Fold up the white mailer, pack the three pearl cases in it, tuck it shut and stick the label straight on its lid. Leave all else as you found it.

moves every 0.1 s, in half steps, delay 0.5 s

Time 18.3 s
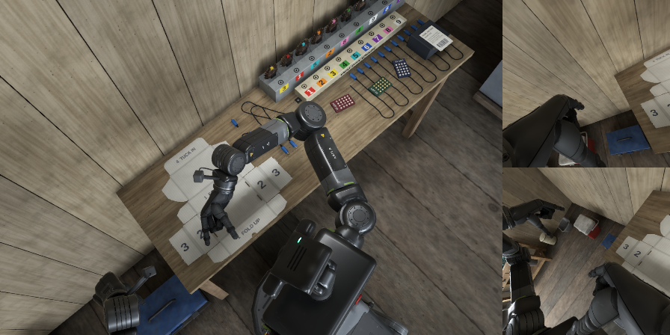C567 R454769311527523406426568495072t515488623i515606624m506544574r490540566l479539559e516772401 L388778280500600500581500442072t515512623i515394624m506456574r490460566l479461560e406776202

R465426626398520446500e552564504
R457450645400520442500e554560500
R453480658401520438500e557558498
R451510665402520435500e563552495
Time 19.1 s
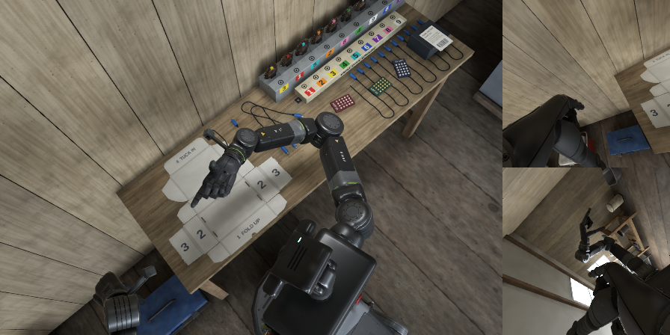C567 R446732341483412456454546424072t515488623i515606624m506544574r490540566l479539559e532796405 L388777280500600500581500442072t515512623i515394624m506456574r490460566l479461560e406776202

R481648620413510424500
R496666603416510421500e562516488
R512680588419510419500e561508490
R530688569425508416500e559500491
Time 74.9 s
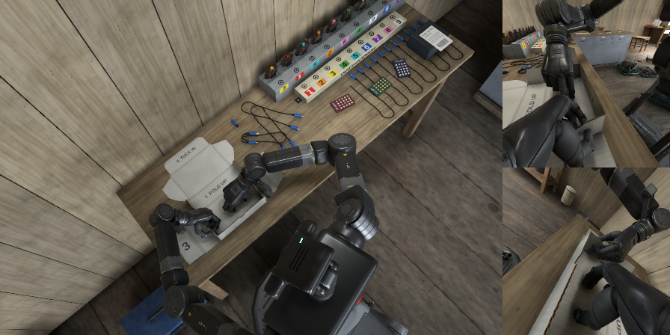C567 R454866367499600501420500440044t515517624i524576625m506577625r490540566l479539559e547819397 L432864339538582457427498431000t519466607i520451606m506453565r490457556l478458550e419815274

L452436495537494530500t498509501m500503505r500502507l501502506e450476425
L436448475541496526500t499502499i499492500m500501503r500500504l501501503e453484410
L417470451545500520500t499497499m500501504r500500504e463498396
L408488440545502518500m500500504r500500502l500500502e473508393
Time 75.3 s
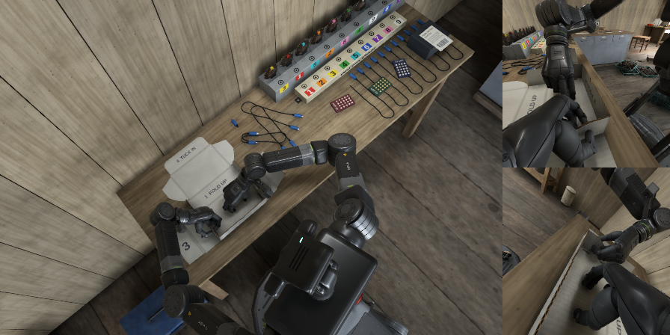C567 R454866367499600501420500440044t515517624i524576625m506577625r490540566l479539559e547819397 L433863340538582458427498431003t520469607i520449607m506453566r490457556l478458550e419815274

L408512430544502513500t500498500r500500502
L412532429540500509500r500500502
L430562438529500505500l500500502
L448576455520500502500r500501501
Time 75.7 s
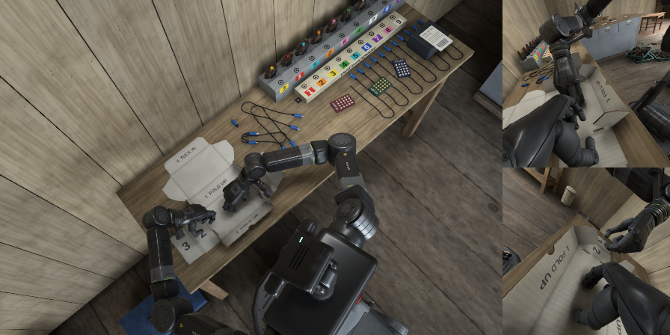C567 R454866367499600501420500440044t515518625i524576625m506577625r490540566l479539559e547819398 L425854340524594476429500429020t517478607i518432607m506456570r490459562l478460556e411812262

L472562474510500502500r500501501
Rt502506500i501499500
hold
hold
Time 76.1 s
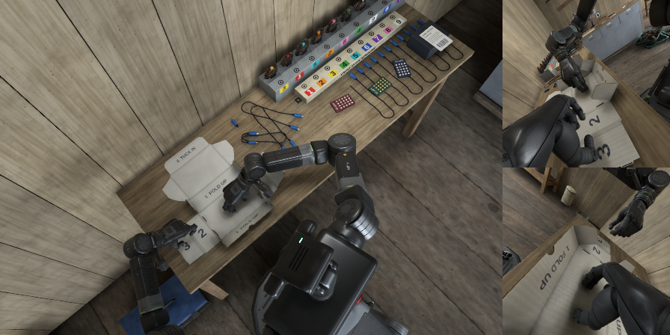C567 R454866367499600501420500440044t515517625i524576625m506577625r490540566l479539559e547819398 L408854329515599504428514432017t517475607i517431607m506456574r490459565l478460558e408815242

hold
hold
hold
hold
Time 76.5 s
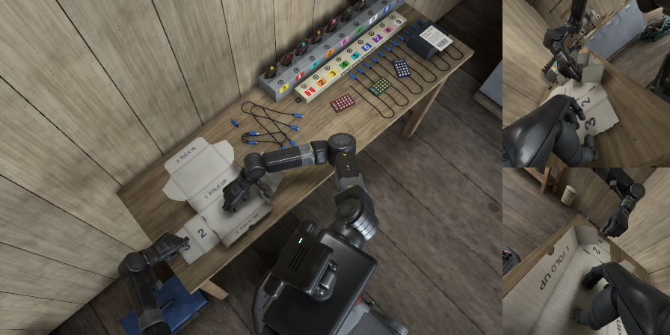C567 R453866367499600501420500440044t515517625i524576625m506576625r490540566l479539559e547819398 L401865323514598513428519433017t517475607i517431607m506456574r490460566l478460559e410820236

Rt501505499i500500501
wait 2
L499518506500502497500
Ri500501500 L499534511500504497500
L500538513
L503524510
Rt502506500 L508510509
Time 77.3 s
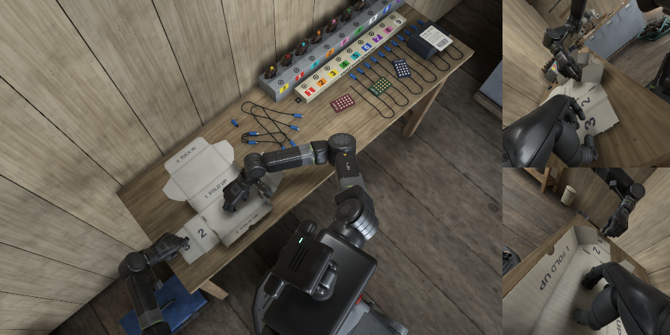C567 R453866366499600501420499440044t515517624i524575625m506576625r490540566l479539559e547819398 L401865323513598513428519433017t517475607i517431607m506456574r490460566l478460559e410820236

L510504510
L510504510
Ri500501501
Rt502506501m500501500
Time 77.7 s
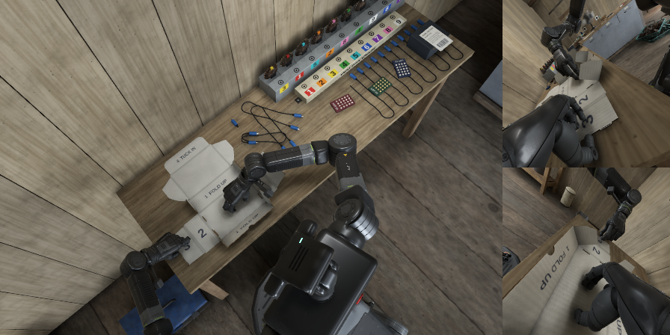C567 R454866367499600500420499440044t515517624i524576625m506576625r490540566l479539559e548819397 L401869325515598513427520434017t517475607i517431607m506456574r490460566l478460559e411821240

Rm500501500 L507502505
Ri501503500 L507498505t500498499
Rt502506500 L507494505
L506486508t500497499
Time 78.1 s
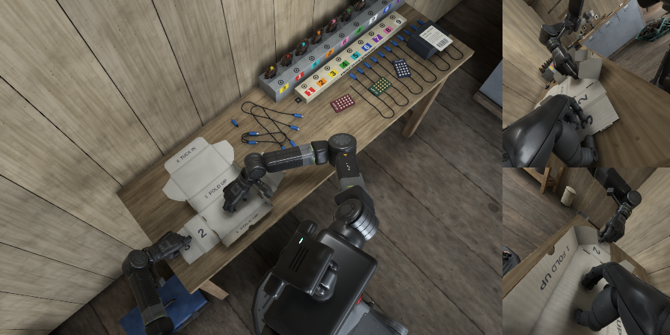C567 R454866366499600501420499440044t515517624i524576625m506576625r490540566l479539559e548819398 L402870326514598513427519434018t517476607i517431607m506456574r490460566l478460559e411822240

L508478509
L512468511t500495498e492486499
Rt502505499i500502501 L516464513
L519460518t500494497
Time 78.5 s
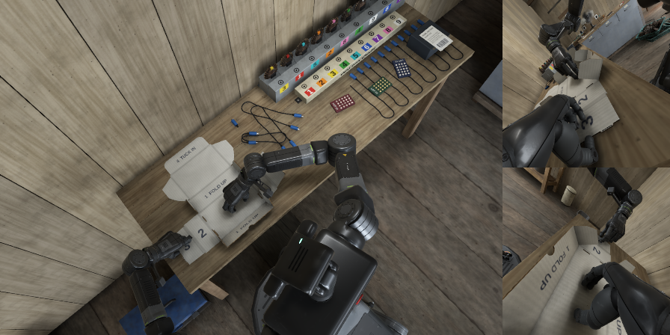C567 R454866366499600501420500440043t515518625i524576625m506577625r490540566l479539559e547819398 L402870326514598513427519434019t517477607i517431607m506456574r490460566l478460559e411822240

Rt502505499 L523462522t500493497
L521474519
Ri501503501 Lt500492497
Ri501504501
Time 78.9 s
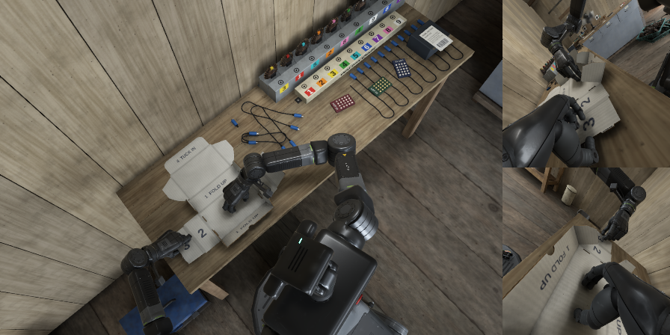C567 R454866367500600501420501440043t515518625i524576625m506577625r490540566l479539559e547819398 L402866326514598513427519434020t517478608i517431607m506456574r490460566l478460559e411821240

Lt500493499
hold
Lt500494501
Lt500495501
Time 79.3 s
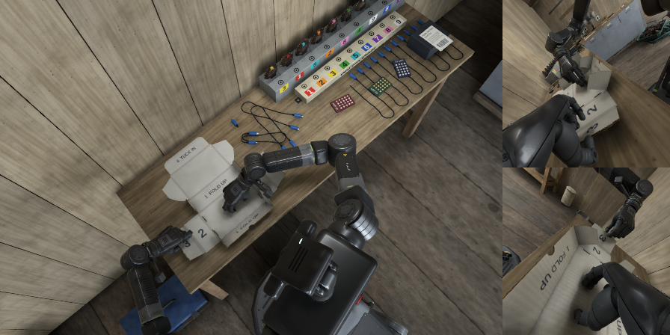C567 R454866366499600501420500440044t515517624i523575625m506576625r490540566l479539559e548819398 L405860328514598513427519434018t517477605i517431607m506456574r490460566l478460559e409818240

Lt500495502
Ri501504501 L503506503
L492508493t500496502
L482524487
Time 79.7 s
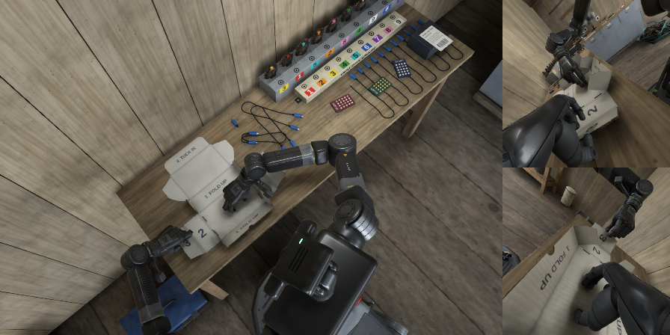C567 R454866366499600500420499440044t515517624i524576625m506577625r490540566l479539559e548819397 L405860328514598513427519434016t517474604i517431607m506456574r490460566l478460559e409818240

Rt502505500 L478548482t500496501
Ri501504500 L483558485t500498500
L492552493502500499500
Rt502504501 L503532503503500497500
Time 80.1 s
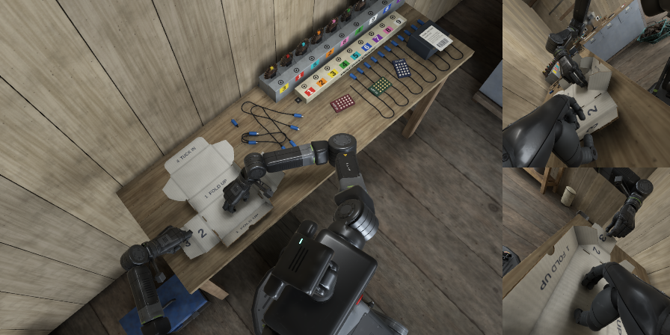C567 R454866366499600500420499440044t515517624i524576625m506577625r490540566l479539559e548819398 L404860328514598513427519434016t517474606i517431607m506456574r490460566l478460559e409818240

L510516510503500495500t501500500
Ri500503501 L512500511508500491500t501500499
L509494508513502484500
Rt502503500 L507488505520502477500t501498499
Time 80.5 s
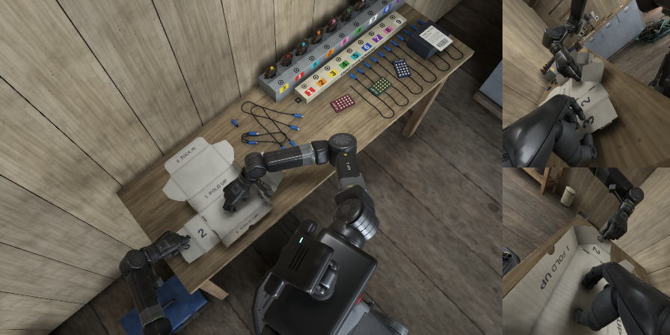C567 R454866367499600500420499441043t515518624i524577625m506577625r490540566l479539559e548819398 L401868325515598513427520434014t517472607i517431607m506456574r490460566l478460559e410820239

L505482503526502472500
L505472503524500473500
L508460507516500482500t501496498e499500496
L513446513507500489500
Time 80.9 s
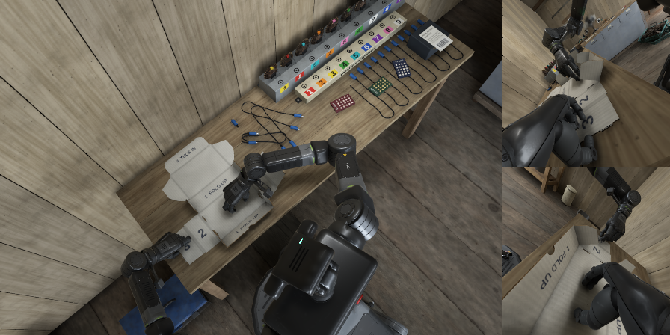C567 R454866367500600501420500440043t515518625i524576625m506576625r490540566l479539559e547819398 L402870326518597517428525435017t517475607i517431607m506456574r490460566l478460559e412822240

Ri501505501 L519436518
L526432523
L530432527t501497500
Rt502503500 L534436532t500500501
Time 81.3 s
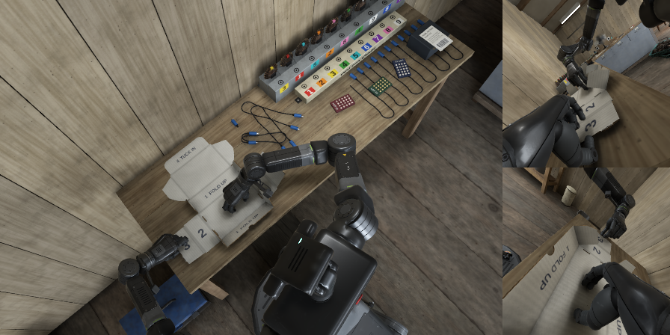C567 R454866366500600501420500440044t515517625i524576625m506577625r490540566l479539559e547819398 L402866326533590530433544440018t517476607i517431607m506456574r490460566l478460559e413825240

L538440534t500502501
Rt502502500 L545444540
L554450549e495490519
L564460557498500501500e498490530
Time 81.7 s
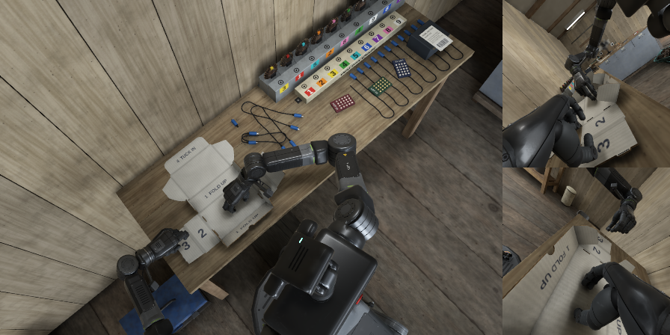C567 R454866367499600501420500440043t515518624i524576625m506577625r490540566l479539559e547819398 L406854329535588531434547441015t517473605i517431607m506456574r490460566l478460559e412823239

Rt502502500 L573474565498500504500e500492538
L569486563495500507500
Rt502501500 L562502555493500508500
Ri500504500 L552508548493500508500
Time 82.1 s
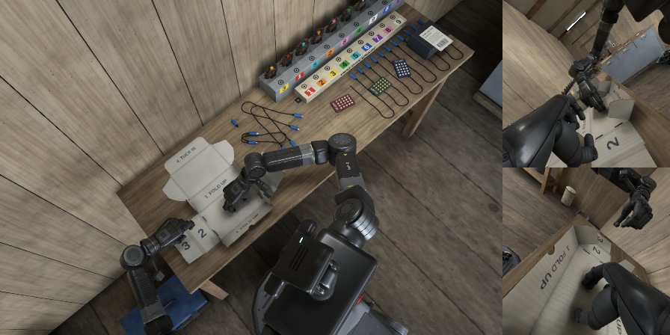C567 R454866367499600501420500440043t515518624i524577626m506577625r490540566l479539559e548819398 L414843336535588531434547441016t517474606i517431607m506456574r490460566l478460559e411821241

L549514545493500508500
L531502529493500508500
Rt502501501 L500482500492500509500
L473464470490500510500
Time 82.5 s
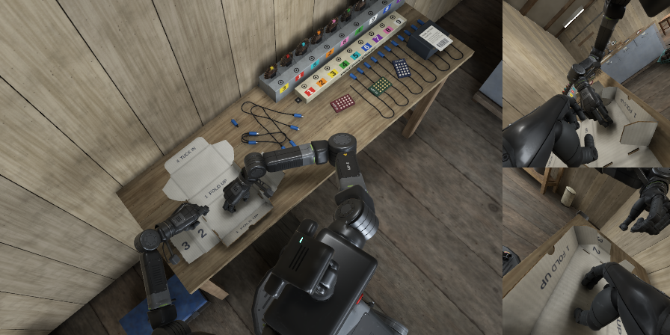C567 R454866367499600500420499440043t515518624i524577626m506577625r490540566l479539559e548819398 L426839347533590529433544440016t517475606i517431607m506456574r490460566l478460559e411819247

Ri500503501 L470458453488500514500
Rt502500501 L488462443487500516500
L510468436485500517500
L520478445487500513500
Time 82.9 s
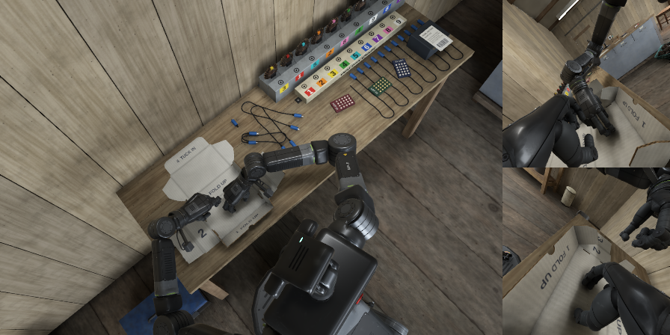C567 R454866367499600500420500440044t515518624i524577625m506577625r490540566l479539559e547819398 L434840354528593524431537438016t517475606i517431607m506456574r490460566l478460559e412819255

L513486469
Rt502500500 Le495488494
hold
L498502501
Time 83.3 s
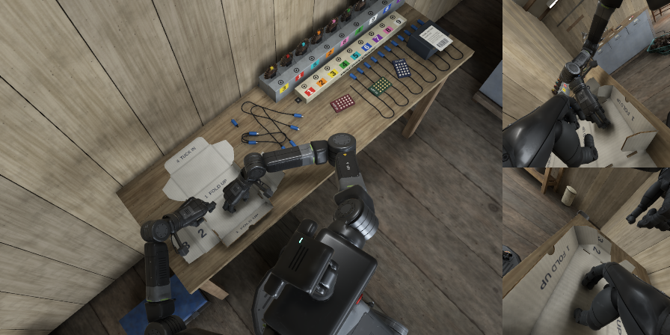C567 R454866367499600501420500440043t515518624i524576625m506577625r490540566l479539559e547819398 L430833345519597518428526436016t517475606i517431607m506456574r490460566l478460559e408813251

Rt502500501
L493504498
L468520489
Rt502499501 L438542478
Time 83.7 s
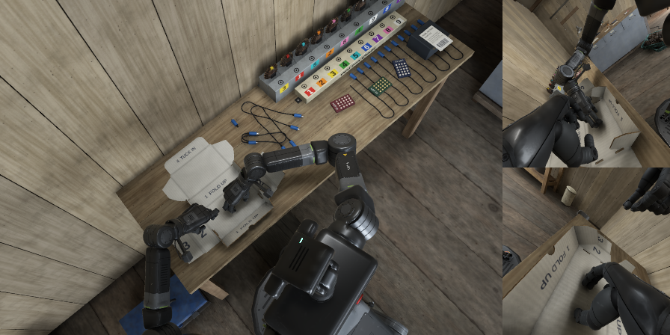C567 R454866367499600501420500440043t515518624i524576625m506577625r490540566l479539559e547819398 L433831339514598513427520435016t517475606i517431607m506456574r490460566l478460559e406810246

L418558468
L413560465
L417560467
Rt502499500 L420562467
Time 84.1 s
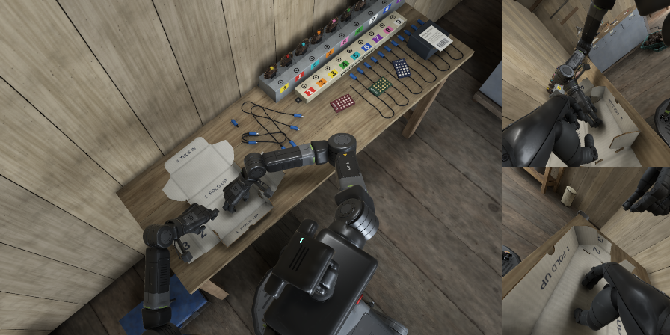C567 R454866367499600501420500440043t515518625i524576625m506577625r490540566l479539559e547819397 L432831339515598513427520435016t517475606i517431607m506456574r490460566l478460559e406809245

L424570469498500501500
L432576470
Rt502499500 L446586471
L460588473e510522497
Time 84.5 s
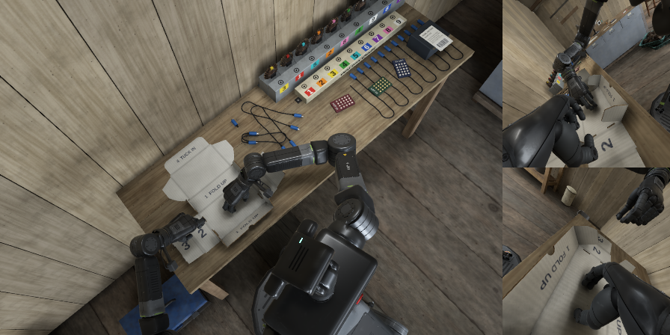C567 R454866366499600501420500440043t515518625i523576625m506577625r490540566l479539559e547819398 L418841333515598513427520435016t517475606i517431607m506456574r490460566l478460559e406812241

Ri501505501 L478562482e506514498
L489528493
hold
hold
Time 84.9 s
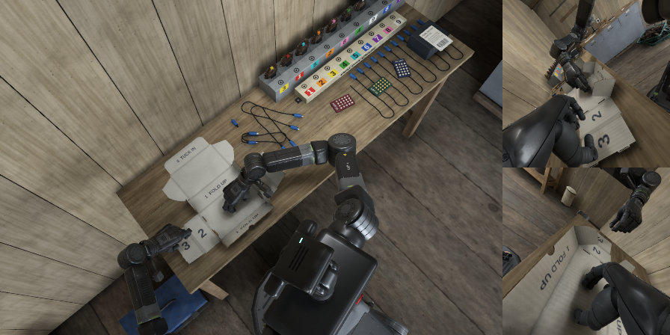C567 R454866366499600501420500440044t515517624i523576625m506577625r490540566l479539559e547819397 L404855327515598513427520435016t517475606i517431607m506456574r490460566l478460559e408815239

hold
L503516503503500497500
Ri501506501 L504532505505500496500
L508536507505500493500
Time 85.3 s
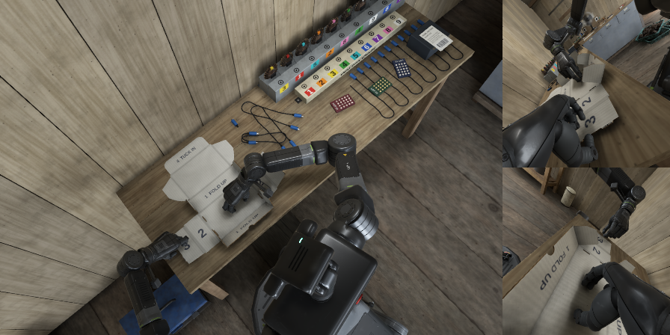C567 R454866366499600500420499440044t515517624i524576625m506577625r490540566l479539559e548819398 L400865324515598513427520435016t517475606i517431607m506456574r490460566l478460559e409818238

Rt502500501 L506520508
L510508512503500497500
L513504513
Rt502499501 L512502511503500495500t499500500
L507500505507500489500
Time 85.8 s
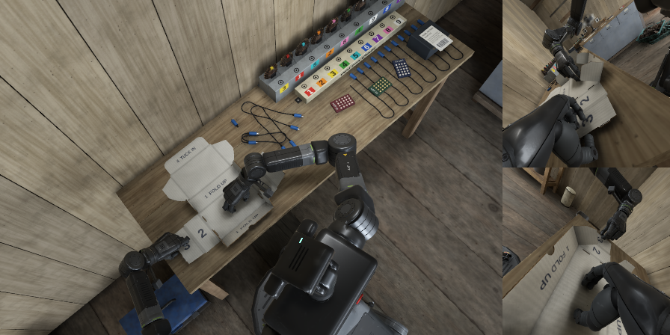C567 R454866366499600500420499440044t515517624i524576625m506577625r490540566l479539559e548819397 L401869325516598515427522435016t517475606i517431607m506456574r490460566l478460559e410819239

L501492502513500484500
Ri500506500 L500484500518500481500
L500478500521500478500
L497474500520500477500
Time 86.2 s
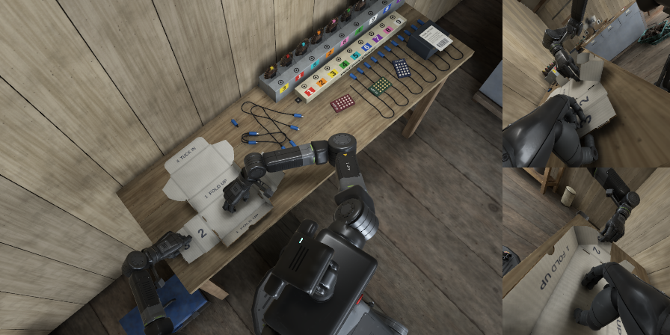C567 R454866367499600500420499440044t515517624i524576626m506577625r490540566l479539559e548819398 L403870327518597517428524435017t518475607i517431607m506456574r490460566l478460559e411821240

L500466503513500484500
L506456508
L514444514e488484489
Rt502498500 L521436519e487482490
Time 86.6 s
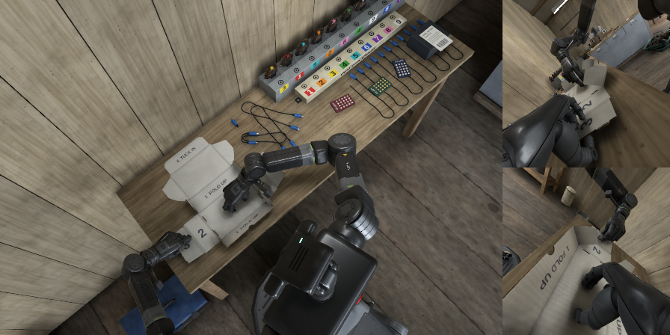C567 R454866367499600501420500440043t515518625i524576625m506577625r490540566l479539559e547819398 L403868327527593524431536438017t517475607i517431607m506456574r490460566l478460559e412823240

L527436524e489482496
Ri501506501 L528442526t501499499e494488502
L522462521e495492504
Rt502498501
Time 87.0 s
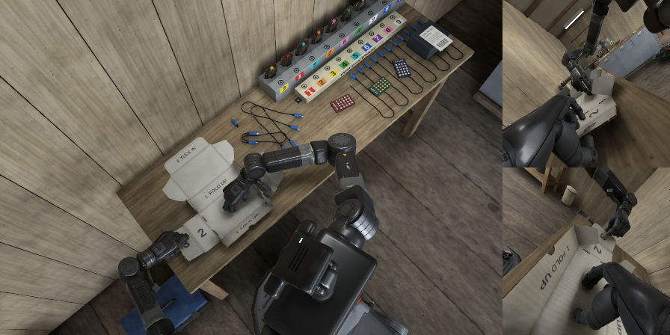C567 R454866367500600501420500440043t515518625i524576625m506577625r490540566l479539559e547819398 L404861328535588531434547441017t517475607i517431607m506456574r490460566l478460559e413824240

hold
hold
hold
hold
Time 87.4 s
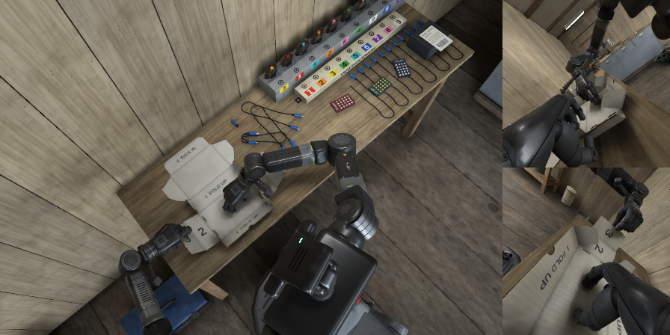C567 R454866366499600501420500440044t515517624i524576625m506576625r490540566l479539559e547819398 L409850332535589531434546441017t517475607i517431607m506456574r490460566l478460559e411821239

L515478516
L534456532
L550446547t500499500
L559456550
L566470557498500501500
L573484565494500505500e502492544
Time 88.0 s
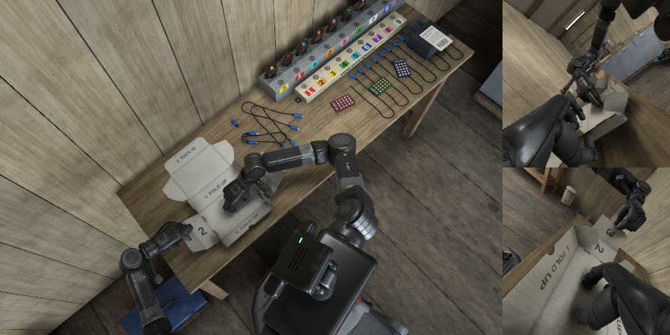C567 R454866367499600501420500440044t515517624i524576625m506576625r490540566l479539559e547819398 L410849333535588531434547441017t517475606i517431607m506456574r490460566l478460559e410820239

Ri500507501 L580502571490500510500e504488556
L578510571488500514500
L543500537488500514500
L497478497489500512500t499500500
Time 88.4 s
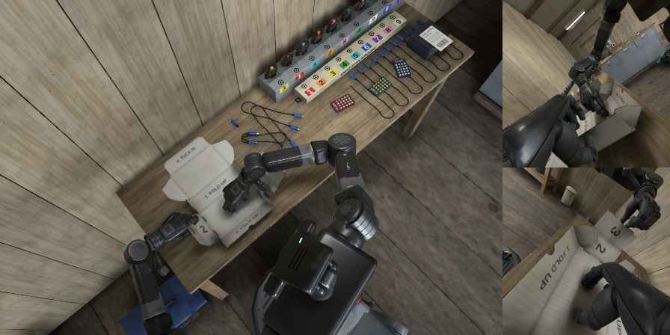C567 R454866367499600501420500440044t515517624i524576625m506577625r490540566l479539559e547819398 L418841340535589531434547441017t517475606i517431607m506456574r490460566l478460559e410819243

L471462461489498512500
Rt501496501 L476458448487500513500
L498464440487500516500
L517470438487500516500
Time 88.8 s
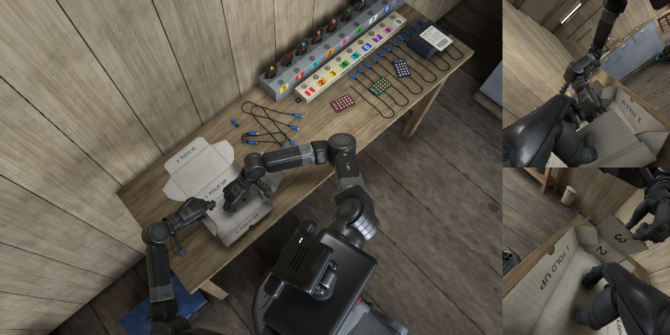C567 R454866367499600501420500440044t515518624i524576625m506577625r490540566l479539559e547819398 L432840352530592526431539439016t517475606i517431607m506456574r490460566l478460559e411817253

L519484457490500510500t501500500
L509492480
Rt502496500i501507500
hold
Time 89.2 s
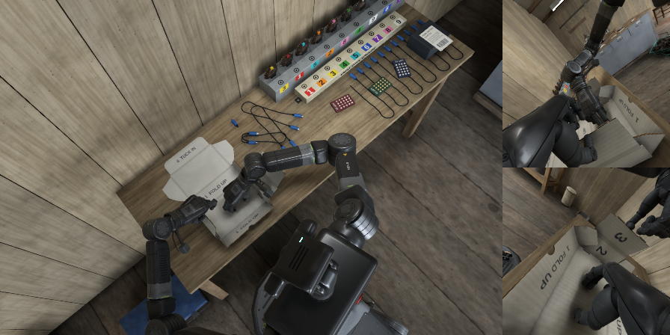C567 R454866367499600500420500440043t515518624i523576626m506577625r490540566l479539559e547819398 L431835348522596519429529436016t516475606i517431607m506456574r490460566l478460559e408812251

hold
Ri501507501
hold
L497500500
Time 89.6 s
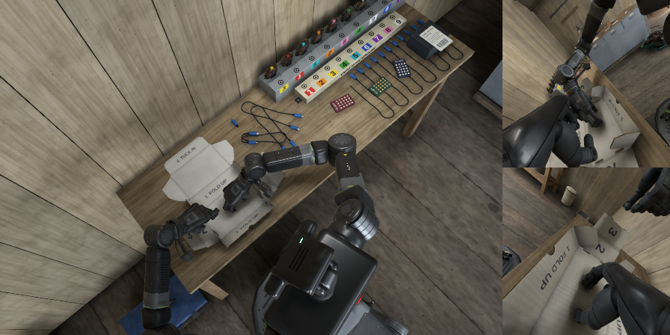C567 R454866366499600501420500440043t515518625i523576626m506577625r490540566l479539559e547819398 L433831339514598513427519434016t517475606i517431607m506456574r490460566l478460559e405808246

hold
Rt502497501
hold
Rm500500501
hold
Ri501507501 Lt500501502i500499503
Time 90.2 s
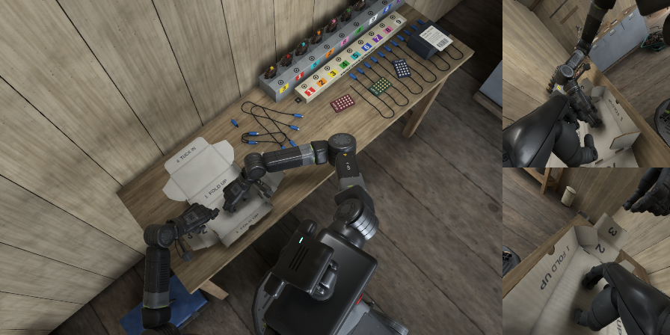C567 R454866366499600501420499440044t515517624i524576625m506576625r490540566l479539559e547819398 L433831339514598513427519434016t517475606i517431607m506456574r490460566l478460559e405808246

Lt501506509i500492511m499500511
Lt500519517i501478517m498489533
Lt500529515i503469513m499459547
Lt498529507i506474505m501445538
Li506487499m502451516
Lt498508499m502473502
Rm500501500 Lt499504499
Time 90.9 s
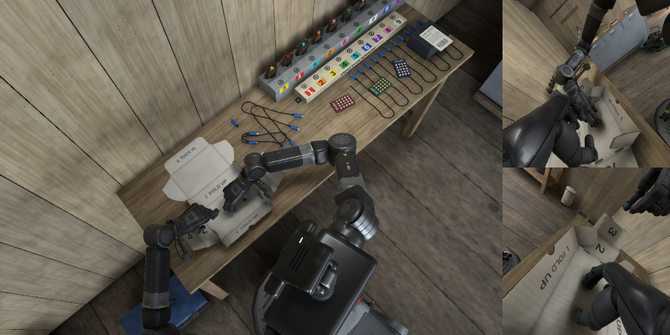C567 R454866366499600501420499440044t515517624i524576625m506576625r490540566l479539559e547819398 L433831339514598513427519434019t517477609i517428612m506456577r490460566l478460559e405808246

hold
Rt502498501 Lt500501500
L506500501499492498500t500490501i500504500m500505499
L521502501495472494500t500484502i500510501m500510500
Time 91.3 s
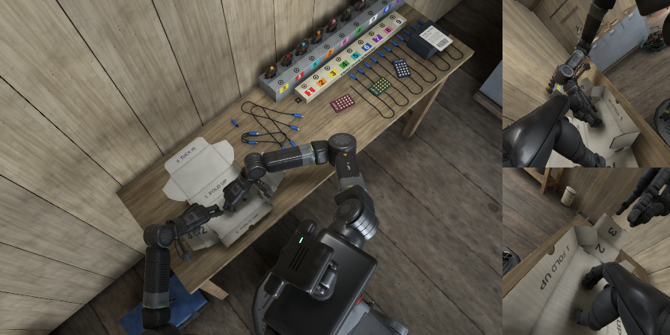C567 R454866366499600501420499440044t515517624i524576625m506576625r490540566l479539559e547819398 L433831339514598513427519434094t516509624i522396625m506405626r490460566l478460559e405808246

L537506501491454489500t500487501i500510500m500512500e496500470
L542508502492444486500t500492500m500513500
L542508502492442486500t500496500i500506499m500512500
Rt502497501 L542508502492442486500t500499498i500510499m500512500
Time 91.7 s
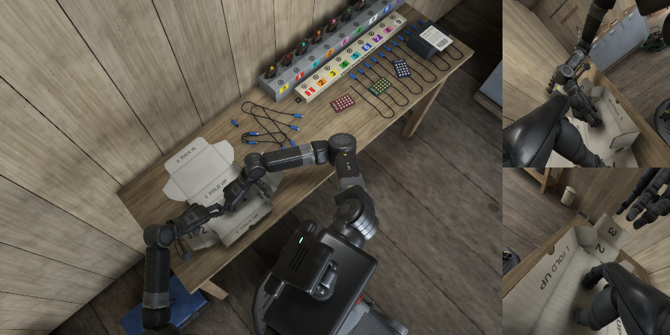C567 R454866367499600501420499440044t515517624i524576625m506576625r490540566l479539559e547819398 L433831339514598513427519434096t515513623i524396625m507394626r490460566l478460559e405808246

R506516498 L545512502492442486500t500498498i500511500m500512500
R506490498 L548514502492442486500t500493500i500511500m500505500
R505464503497500497500 L550518501494442487500t500488500i500505500m500505500
R503438516495500497500t500498500m500499500 L552522501500442490500t500489500i500504500m500503500
